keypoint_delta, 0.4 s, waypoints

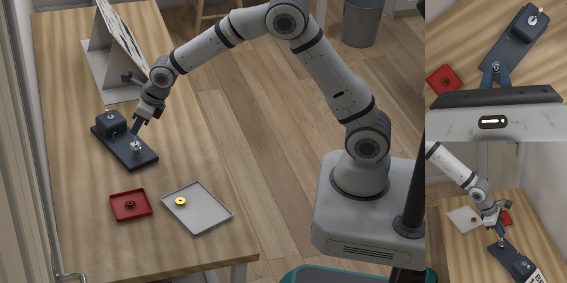R -204 1238 1579, -40 91 8, 21 1 98, 13. Camera 1356, 1 63 78, 100 -1 0

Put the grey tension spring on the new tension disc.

R500507500502501507498500491
